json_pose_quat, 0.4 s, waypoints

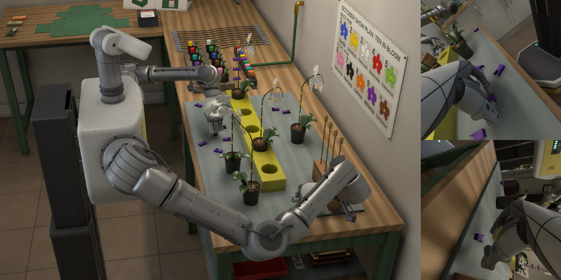R 637 -47 42, 15 69 -71, -98 21 0, 15, tips 16 29 122, 18 72 123, 7 47 81, -11 43 72. L 399 449 20, 0 1 -100, 0 100 1, 4, tips 17 -36 121, 22 -66 122, 7 -47 78, -11 -43 70. Base. Camera 125 -1339 1163, 12 83 -54, 99 -16 -2
{"right": {"position": [0.637, -0.047, 0.042], "rotation": [0.295, -0.581, 0.719, 0.241], "gripper": 0.015, "thumb": [0.016, 0.029, 0.122], "index": [0.018, 0.072, 0.123], "middle": [0.007, 0.047, 0.081], "ring": [-0.011, 0.043, 0.072]}, "left": {"position": [0.399, 0.449, 0.020], "rotation": [0.001, 0.000, -1.000, -0.003], "gripper": 0.004, "thumb": [0.017, -0.036, 0.121], "index": [0.022, -0.066, 0.122], "middle": [0.007, -0.047, 0.078], "ring": [-0.011, -0.043, 0.070]}, "base": [0.000, 0.000, 0.000]}

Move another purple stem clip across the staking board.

{"right": {"index": [0.017, 0.073, 0.124]}, "left": {"position": [0.432, 0.447, 0.077], "rotation": [0.032, 0.155, -0.987, 0.012], "gripper": 0.016, "thumb": [0.016, -0.029, 0.122], "index": [0.017, -0.072, 0.124], "middle": [0.007, -0.047, 0.080], "ring": [-0.011, -0.044, 0.072]}}
